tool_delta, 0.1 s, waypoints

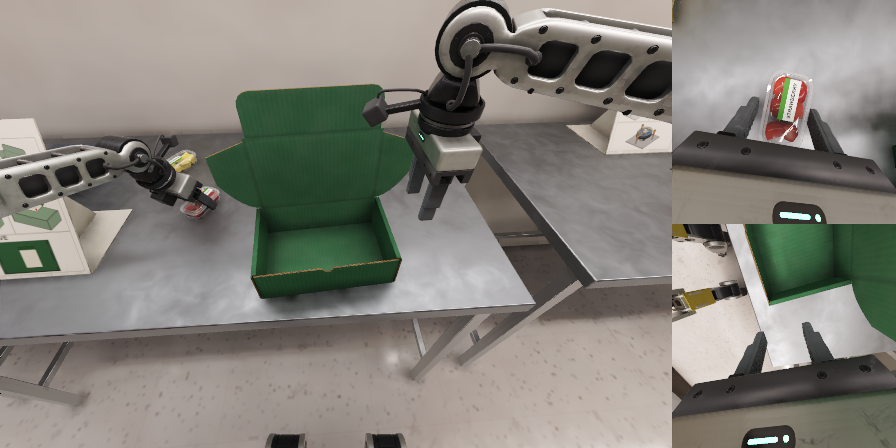R 131 275 299, 0 100 0, -11 0 99, 50. L -347 451 484, 14 91 40, 94 1 -34, 67. Base. Head 0 48. Camera 478, 0 74 67, 100 0 0

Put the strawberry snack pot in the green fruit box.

R500500500500500500500 L500500500500500499497 B500500500 E500499
